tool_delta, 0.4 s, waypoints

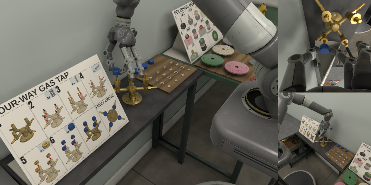R -94 556 893, -17 95 -25, 80 -2 -61, 30, tips 0 -28 176, 30 105 171, 0 25 178, -30 104 171. Base. Camera 727, 0 61 79, 100 0 0

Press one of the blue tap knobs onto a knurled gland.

R502500507499499500485t500505499i500499500m500495499r500500500 B500500500
